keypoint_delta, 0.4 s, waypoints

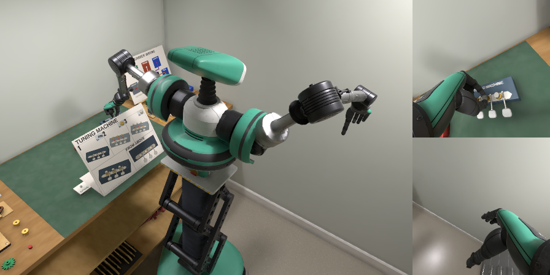R 621 674 955, 0 100 0, 60 0 80, 96, tips 15 -12 123, 21 106 124, 4 106 125, -13 107 122, -28 104 102. L -525 1032 1468, -1 100 0, 94 1 -34, 3, tips 14 -34 124, 17 -60 126, 7 -45 63, -10 -41 57, -22 -41 52. Base. Camera 1092, 3 62 78, 100 -5 0

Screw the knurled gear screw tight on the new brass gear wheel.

R500500501 L501502501505500518499500479t501503500i499497500m500500501r500500501l500500500 B500500500
